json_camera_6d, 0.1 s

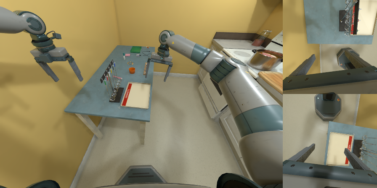R 104 -119 690, -15 76 63, -98 -20 1, 128. L -417 -86 539, 0 69 72, 100 -2 2, 128. Camera 692, 0 -69 -73
{"right": {"position": [0.104, -0.119, 0.690], "rotation": [-0.130, 0.619, -0.774, -0.980, -0.198, 0.007], "gripper": 0.128}, "left": {"position": [-0.417, -0.086, 0.539], "rotation": [-0.031, -0.724, 0.689, 1.000, -0.022, 0.021], "gripper": 0.128}}

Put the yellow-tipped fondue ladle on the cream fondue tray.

{"right": {"position": [0.065, -0.120, 0.705], "rotation": [-0.241, 0.507, -0.827, -0.927, -0.373, 0.042], "gripper": 0.128}, "left": {"position": [-0.417, -0.086, 0.538], "rotation": [-0.031, -0.725, 0.688, 1.000, -0.022, 0.021], "gripper": 0.128}}
